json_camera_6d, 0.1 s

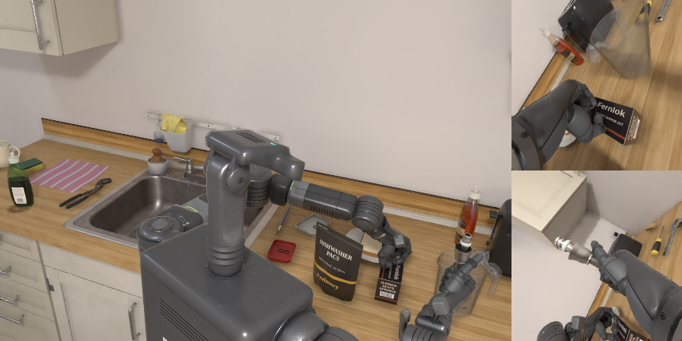R 418 193 1009, -4 -67 75, 100 -5 1, 0, tips 64 96 78, 23 43 57, 5 42 52, -12 41 47, -28 39 50. L 381 266 1262, 0 89 46, -89 21 -40, 7, tips 17 -31 107, 18 -63 108, 7 -43 74, -10 -40 66, -22 -39 60. Base. Camera 865, 2 -90 -45
{"right": {"position": [0.418, 0.193, 1.009], "rotation": [-0.033, -0.745, -0.667, 0.999, -0.054, 0.011], "gripper": 0.000, "thumb": [0.064, 0.096, 0.078], "index": [0.023, 0.043, 0.057], "middle": [0.005, 0.042, 0.052], "ring": [-0.012, 0.041, 0.047], "little": [-0.028, 0.039, 0.050]}, "left": {"position": [0.381, 0.266, 1.262], "rotation": [0.448, 0.412, -0.793, -0.894, 0.206, -0.398], "gripper": 0.007, "thumb": [0.017, -0.031, 0.107], "index": [0.018, -0.063, 0.108], "middle": [0.007, -0.043, 0.074], "ring": [-0.010, -0.040, 0.066], "little": [-0.022, -0.039, 0.060]}, "base": [0.000, 0.000, 0.000]}

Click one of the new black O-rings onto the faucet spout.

{"right": {"position": [0.417, 0.193, 1.009], "rotation": [-0.030, -0.749, -0.662, 0.999, -0.051, 0.013], "gripper": 0.000, "thumb": [0.065, 0.095, 0.079], "index": [0.023, 0.045, 0.056], "middle": [0.005, 0.045, 0.052], "ring": [-0.012, 0.043, 0.046], "little": [-0.029, 0.040, 0.049]}, "left": {"position": [0.381, 0.267, 1.261], "rotation": [0.448, 0.412, -0.793, -0.894, 0.206, -0.398], "gripper": 0.010, "thumb": [0.017, -0.029, 0.107], "index": [0.018, -0.065, 0.108], "middle": [0.007, -0.043, 0.074], "ring": [-0.010, -0.040, 0.066], "little": [-0.021, -0.039, 0.060]}, "base": [0.000, 0.000, 0.000]}
